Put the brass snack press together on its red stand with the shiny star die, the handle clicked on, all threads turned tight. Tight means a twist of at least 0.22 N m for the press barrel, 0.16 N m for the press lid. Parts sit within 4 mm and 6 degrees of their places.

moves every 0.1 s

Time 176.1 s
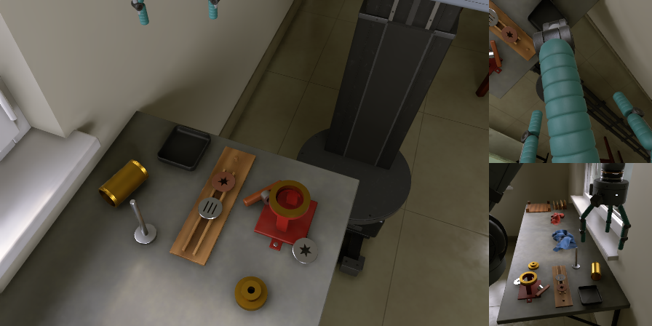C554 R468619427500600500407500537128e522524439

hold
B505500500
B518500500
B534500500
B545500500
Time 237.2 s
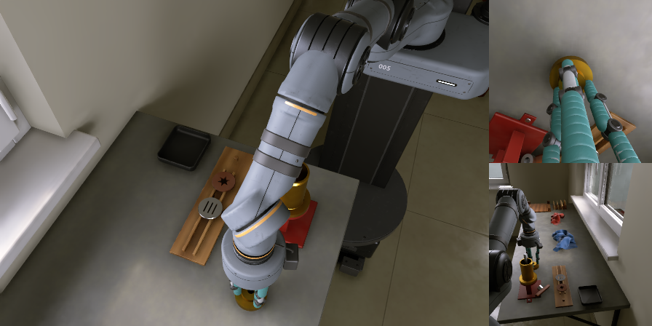C554 R503700321500600500446500416036e528593363

R500497500
R500484500
R500468500500499500500
R501451502500493500500
R503442506500486500500
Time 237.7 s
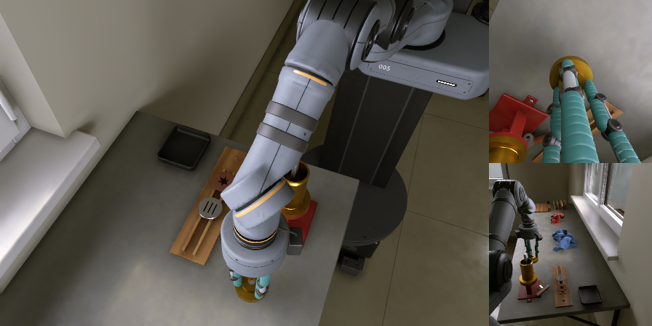C554 R503688321499600500449499414035e530586366

R506439513501482499500
R509442521501481499500
R513446529501480500500
R517451537501479500500
R520456543501479499500
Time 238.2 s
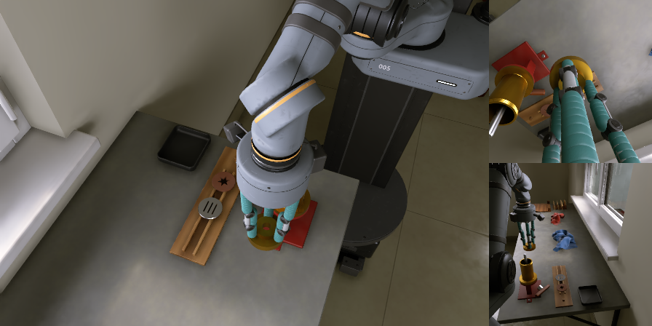C554 R510656336499600499486499401035e537564382

R521461547501480499500
R521463548501480499500
R522465548501480499500
R521473545502481499500
R518485539502483499500
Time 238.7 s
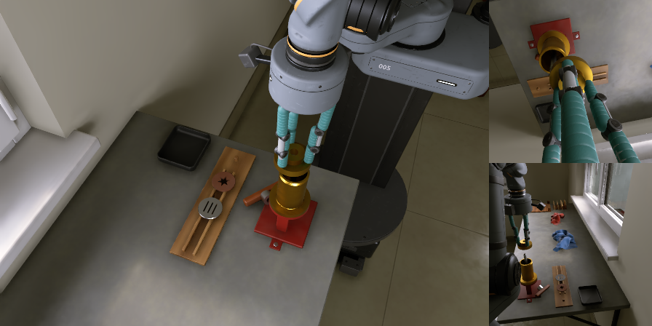C554 R521638360499600499522499402035e547550409

R511502524501488499500
R504515510501493499500
R501514502
R500505500
hold
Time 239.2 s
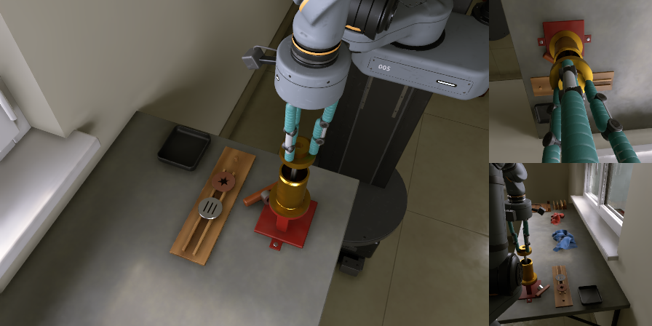C554 R523643364501600500531500405035e548549413

hold
R500504500500496500500
R499509499500492500500
R500511499500491500500
R500511500500492500500
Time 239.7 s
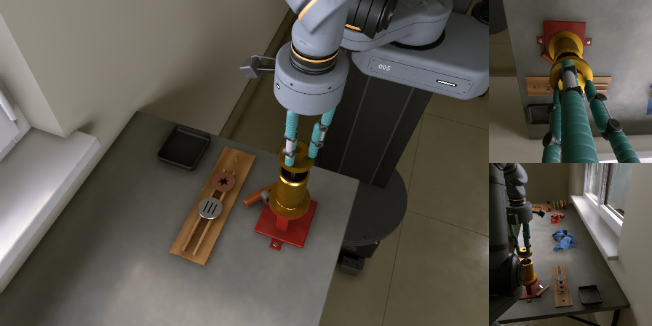C554 R523646364501600500541500409035e548549412

R500513501500492501500
R500515500499492500500
R500516500499492500500
R500514500500494500500
R500510500500497500500
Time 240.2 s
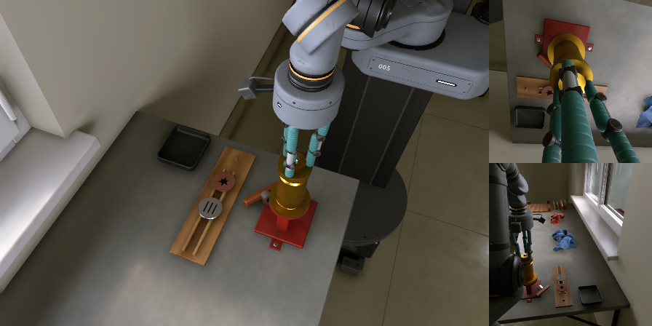C554 R523654364500600500552500415035e546550410

R500508500500499500500
R500506501
R500505501500504500500
R500503500500524500500
R500501500500546500500
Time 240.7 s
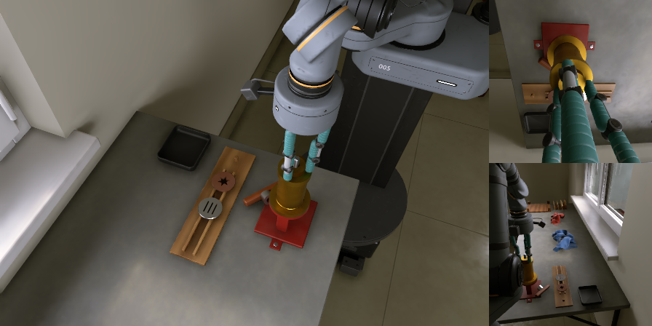C554 R523657364500600500531500405035e545551408

R499500500500557500500
R499500500500559500500
R499500500500559500500
R499500500500559500500
R499500500500559500500
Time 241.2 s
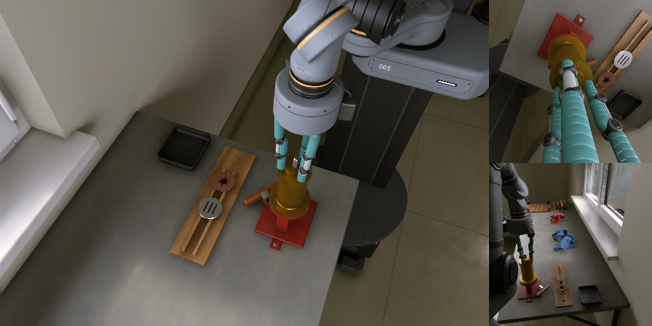C554 R523657364500600500430499429035e548550406

R499500500500559499500
R499500500500559499500
R499500500500559500500
R499500500500559500500
R499500500500559499500
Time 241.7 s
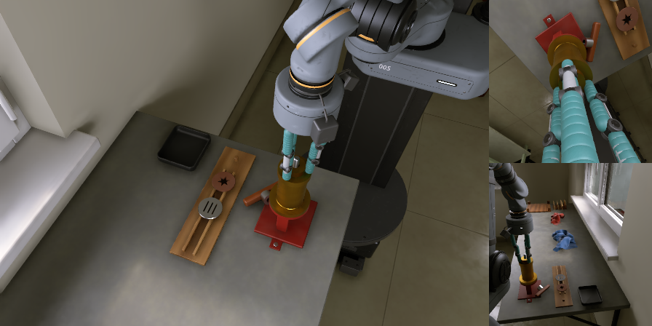C554 R523657364500600500402500519035e551550404

R499500500500558499500
R499500500500559500500
R499500500500559500500
R499500500500559500500e503501497
R499500500500559500500
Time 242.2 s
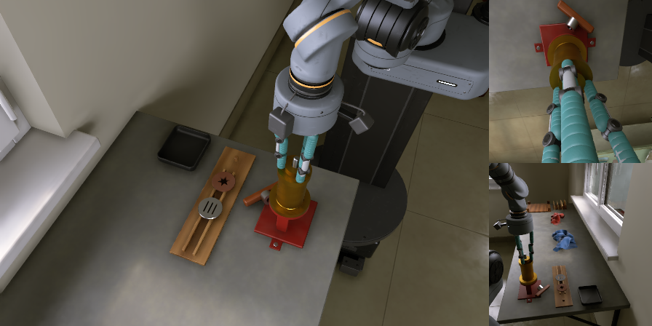C554 R523657364500600500483500598035e554550401

R499500500500559500500
R499500500500559499500
R499500500500559499500
R499500500500558500500
R499500500500558500500
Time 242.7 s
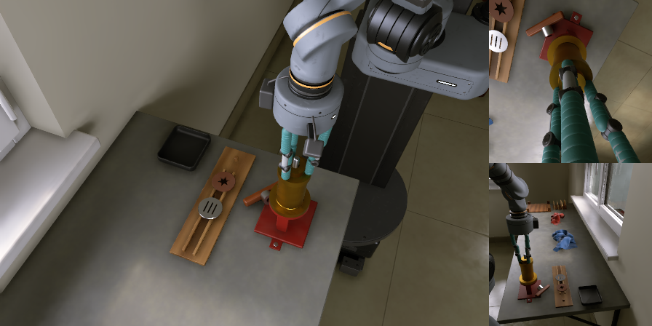C554 R523657364500600500572500569035e557550399

R499500500500559500500
R499500500500559500500
R499500500500559500500
R499500500500559499500
R499500500500559499500
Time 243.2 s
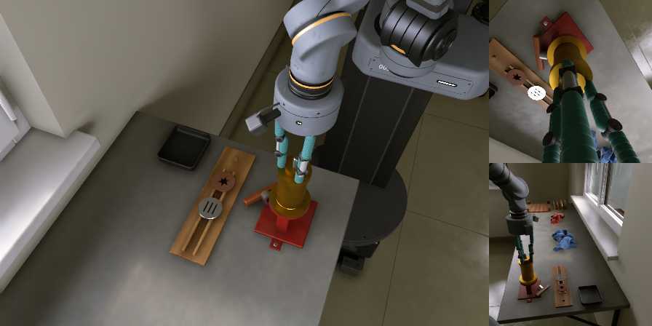C554 R523657364500600500590500457035e560551396

R499500500500555500500
R499500500500534500500
R499500500500513500500
hold
hold
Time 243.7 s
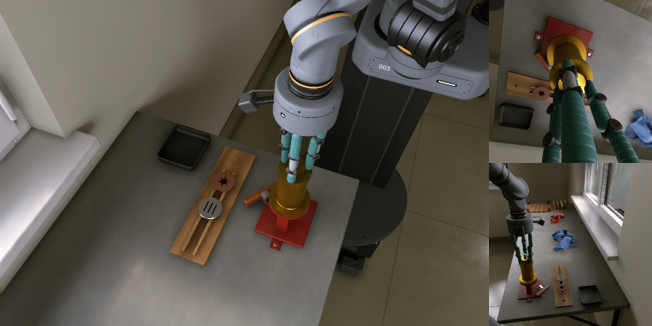C554 R523657364500600500565500424035e562551395

R499499500500499500511
R499499500500495500500
R499499500500475500500
R501500500500453500500
R501500500500442500500
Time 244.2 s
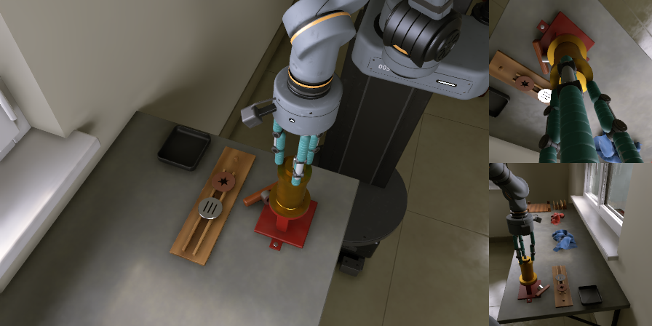C554 R523657364500600500592500461047e561551395

R501500500500441500500
R500500500500441500500
R500500500500441500500
R500500500500441500500e491498507
R500500500500441500500
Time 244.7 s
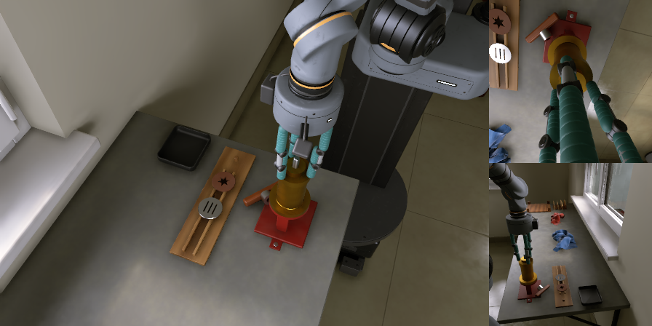C554 R523657364499600500583500555047e558550398

R500500501500441499500
R500500500500442499500
R500500500499442500500
R500500500499441500500
R500500500500441500500
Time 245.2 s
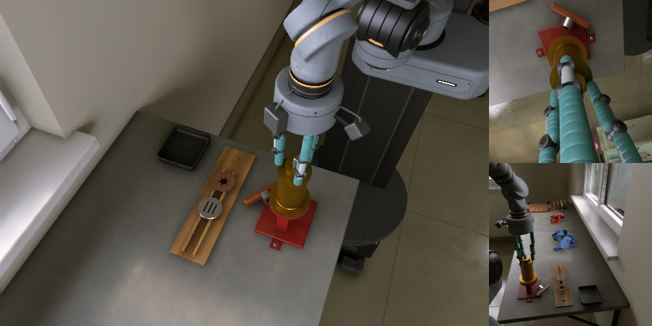C554 R523657364499600500479500598047e555549401

R500500500500442499500
R500500500500442499500
R500500500500441500500
R500500500500441500500
R500500500500441500500
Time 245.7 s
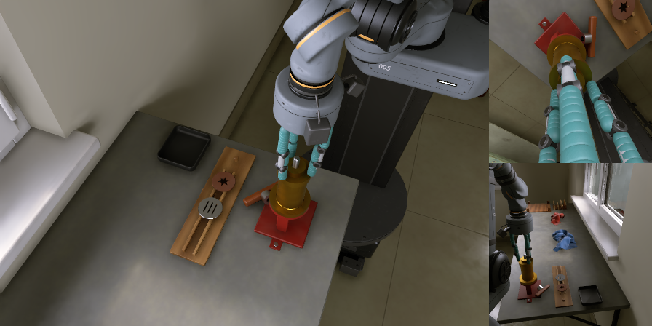C554 R523657364500600500403500526047e551550404

R500500500500441500500
R500500500500441500500
R500500500500442499500
R500500500500442499500
R500500500500441500500
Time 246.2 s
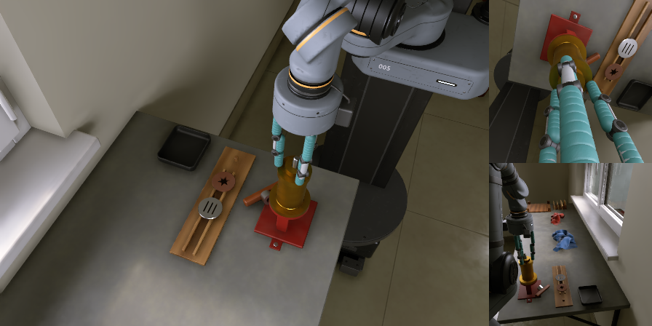C554 R523657364500600500432500427047e548550406

R500500500500441500500
R500500500500441500500
R500500500500441500500
R500500500499441500500
R500500500500446500500
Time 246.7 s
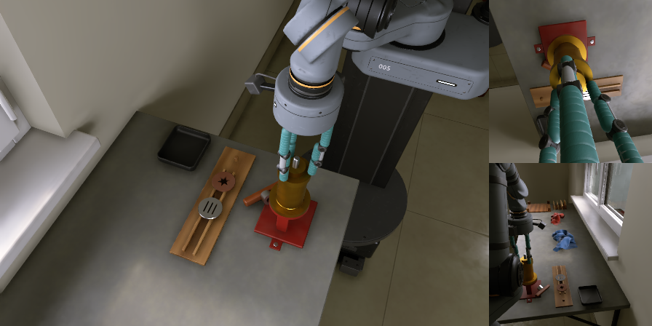C554 R523657364500600500524500403047e546551408

R499500500500466500500
R500500500500487500500
R500500500
hold
R500500500500501500479
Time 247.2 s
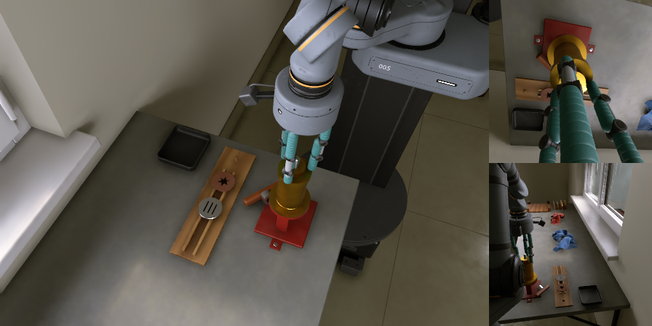C554 R523657364500600500553500415047e545551408

R500501500
hold
hold
R500500500500504500500
R499500500500524499500
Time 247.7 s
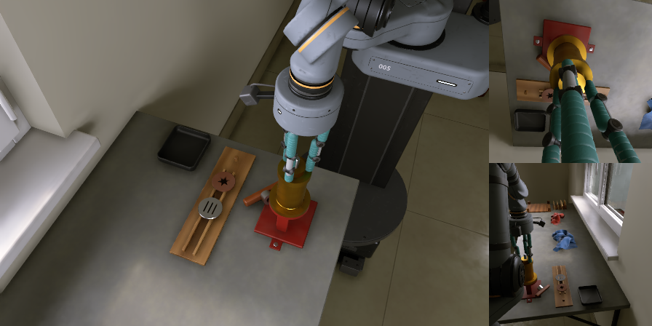C554 R523657364500600500547500412036e545551408

R499500500500546499500
R499500500500557500500
R500500500500559500500
R500500500500559500500
R499500500500558500500
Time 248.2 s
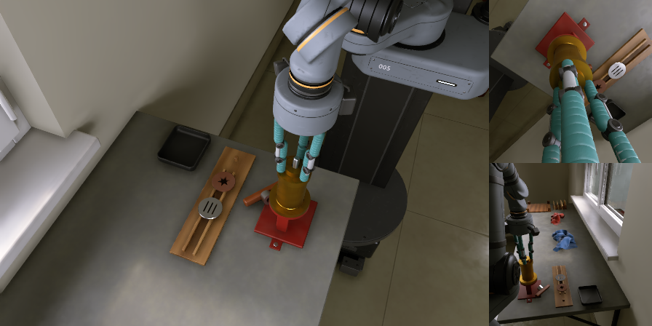C554 R523657364500600500447500415036e547550407

R499500500500558500500
R499500500500559500500
R499500500500559499500
R499500500500559499500
R499500500500559500500
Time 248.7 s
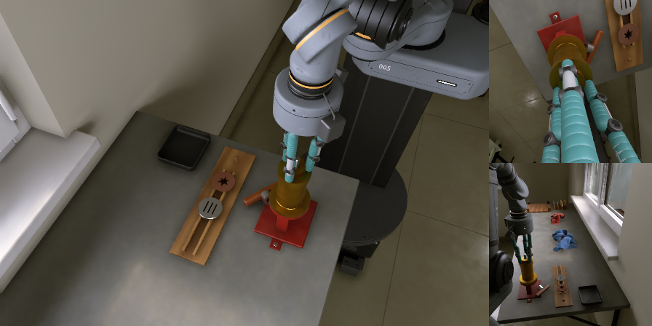C554 R523657364500600500400500497036e550550404

R499500500500559500500
R499500500500558500500
R499500500500558500500
R499500500500559500500
R499500500500559499500
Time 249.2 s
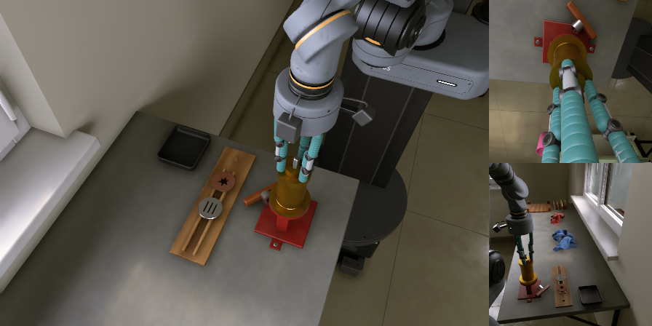C554 R523658364500600500461500592036e553550402

R499500500500558499500
R499500500500559500500
R499500500500559500500
R499500500500559500500
R499500500500558500500
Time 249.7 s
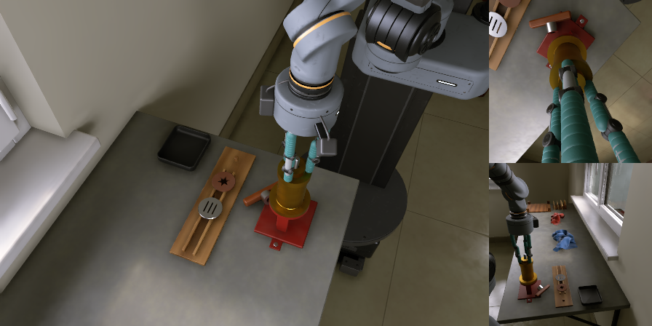C554 R523658364500600500564500577036e557550399

R499500500500558500500
R499500500500559499500
R499500500500559499500
R499500500500558500500
R499500500500559500500
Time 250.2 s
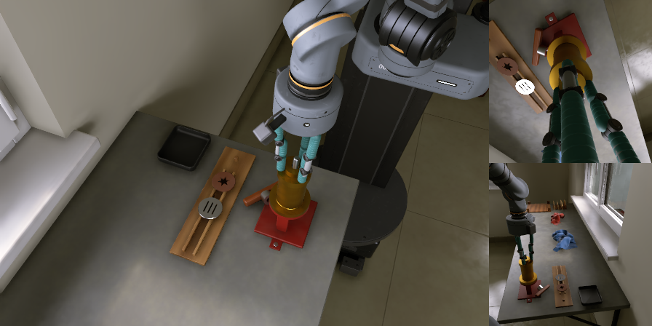C554 R523658364500600500598500479036e560550396

R499500500500559500500
R499500500500554500500
R499500500500534500500
R499500500500513500500
hold
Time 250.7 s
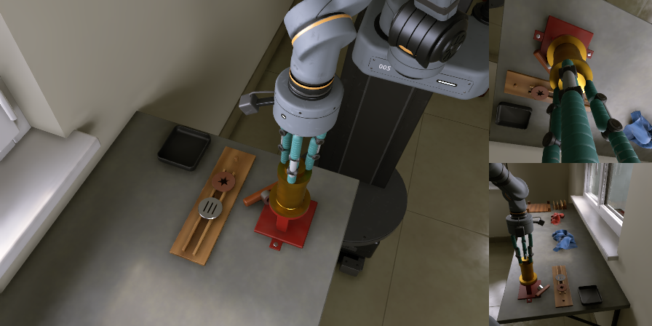C554 R523658364500600500566500425036e562551394

hold
R499499500500500500510
R499499500500496500500
R500499500500476500500
R501500500500455500500e493498505
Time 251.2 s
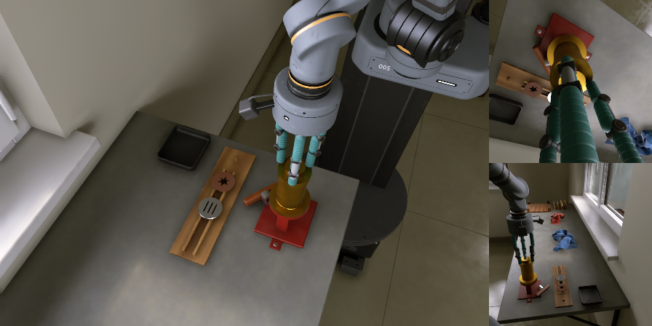C554 R522657364500600500576500435046e562551395

R501500500500445500500
R500500500500443500500
R500500500500443500500
R500500500500447500500
R500500500500467499500
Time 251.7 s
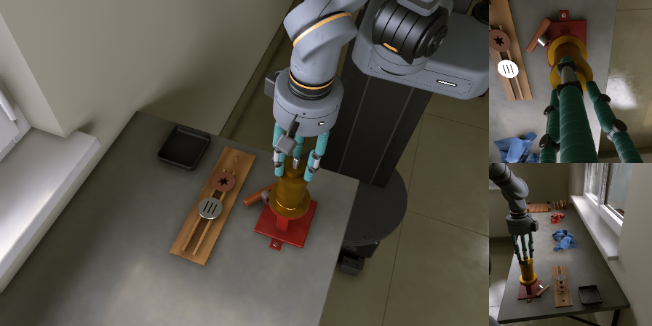C554 R523657364500600500593500537046e559550397

R500500500500488499500
hold
hold
R500500500500501500479
R500501500
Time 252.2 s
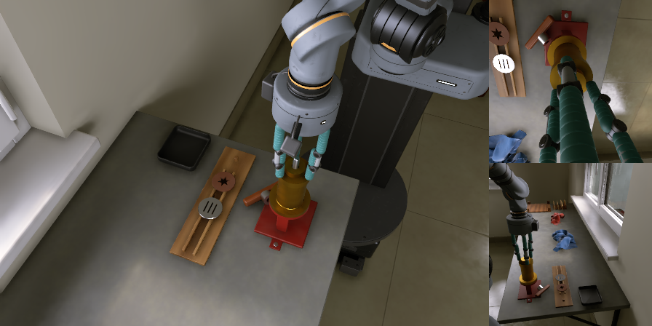C554 R523657364500600500591500541045e558550397

hold
R500500500500503500500
R500500500500519500500
R499500500500535500500
R499500500500535500500
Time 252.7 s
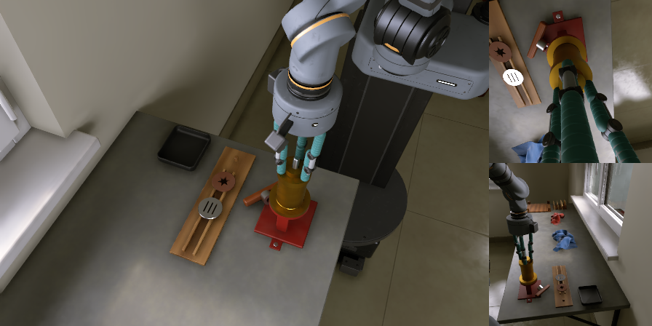C554 R523658364500600500600500509036e559550397

R499500500500526501500
R499500500500521501500
R499500500500521500500
R499500500500522500500
R499500500500521500500
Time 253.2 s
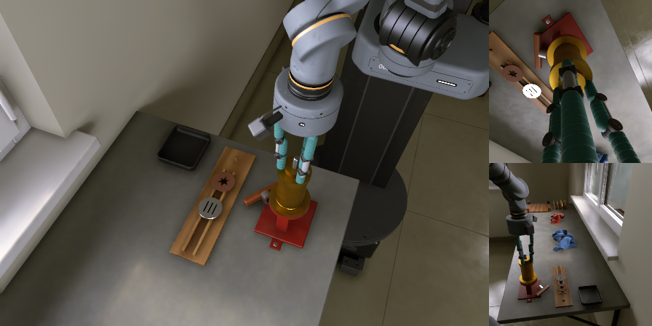C554 R523658364500600500597500477036e560551396

R499500500500514500500
R499500500500508500500
hold
hold
R499500500500504500510
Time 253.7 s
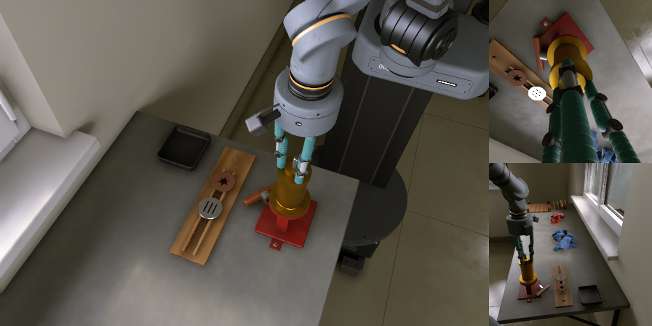C554 R523658364500600500594500467037e560551395

R499500500500503500509
hold
hold
R501493500
R501481500
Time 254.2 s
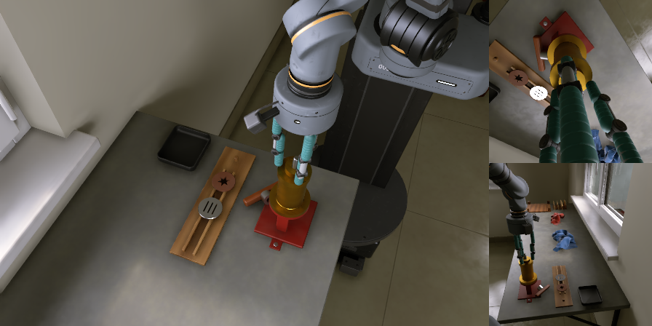C554 R523656364500600500593500464046e561550396

R500470501499502500500
R499465502498504500500
R492471512496509499500
R481485529493515499500
R473505540491518498500
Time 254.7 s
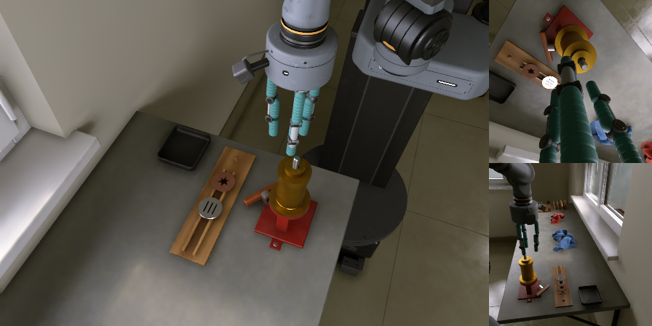C554 R517643372499600492586496449046e565548405

R473525541491519498500
R480541530491520497500
R489552515491520497500
R496558504491519497500
R499559500491519496500
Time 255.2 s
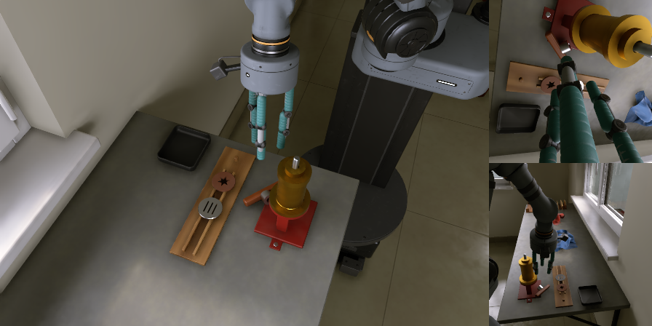C554 R510668382500596474562479425046e550550410

R500556501492518496500e456525495
R500551501493517496500e464532497
R502543500494513497500
R501533500496509498500
R500521500498505499500
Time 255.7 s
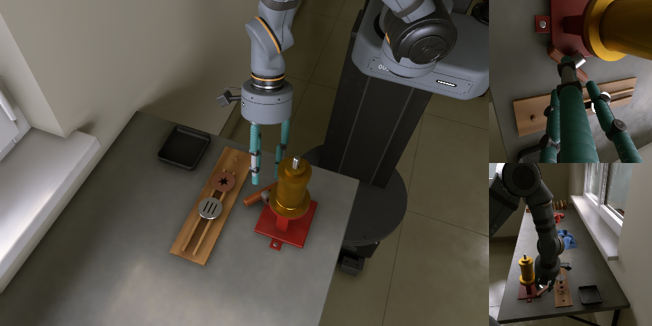C554 R510690383499593463541467415046e530565410

R501509499
hold
hold
hold
R501505495500500500497
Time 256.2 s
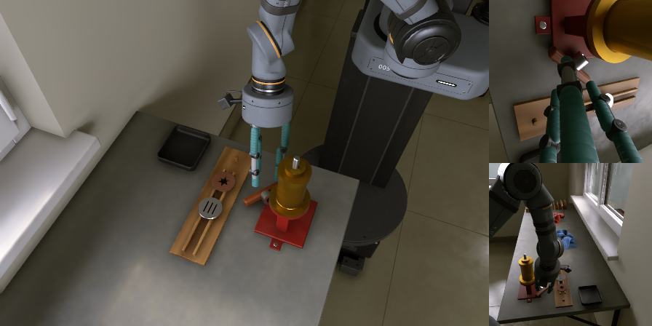C554 R510692382498593463540467415046e530567410

R502510490
R502512489
R502512489500501500500
R502513491
R501512492
